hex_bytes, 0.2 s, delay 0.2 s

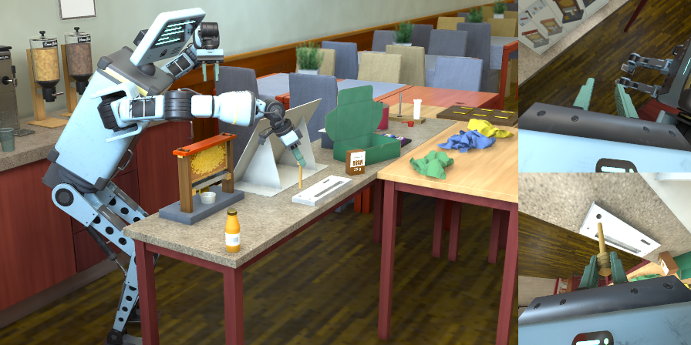R 134 646 2135, 46 88 9, -19 0 98, 21. L -205 452 2686, 4 91 -42, -99 -1 -10, 38. Base. Camera 791, 0 31 95, 100 1 0

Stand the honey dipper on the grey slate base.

7AF808780800800800D71800800800800800800A77800800800
